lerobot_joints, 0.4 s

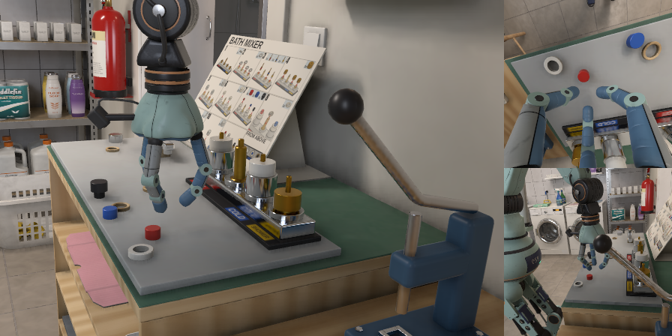R joints 25 31 104 5 38 -77, 441 -207 69, 1 0 -100, 66 75 1, 30, tips 0 -24 146, 20 12 146, -20 11 146. Torso joints 285. Base. Camera 239 -889 325, 42 86 -28, 91 -42 5
{"j1.pos": 24.5, "j2.pos": 30.9, "j3.pos": 103.6, "j4.pos": 5.3, "j5.pos": 38.4, "j6.pos": -77.2, "grip.pos": 21, "thumb_x.pos": 0.0, "thumb_y.pos": -23.7, "thumb_z.pos": 146.1, "index_x.pos": 19.8, "index_y.pos": 11.5, "index_z.pos": 146.1, "middle_x.pos": -19.8, "middle_y.pos": 11.3, "middle_z.pos": 146.2, "t1.pos": 285.4, "forward.pos": 0.0, "left.pos": 0.0, "turn_left.pos": 0.0}

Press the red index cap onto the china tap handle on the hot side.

{"j1.pos": 25.9, "j2.pos": 30.6, "j3.pos": 107.6, "j4.pos": 5.7, "j5.pos": 34.9, "j6.pos": -79.1, "grip.pos": 22, "thumb_x.pos": 0.0, "thumb_y.pos": -24.2, "thumb_z.pos": 146.3, "index_x.pos": 20.4, "index_y.pos": 12.0, "index_z.pos": 146.3, "middle_x.pos": -20.7, "middle_y.pos": 11.9, "middle_z.pos": 146.5, "t1.pos": 285.4, "forward.pos": 0.0, "left.pos": 0.0, "turn_left.pos": 0.0}
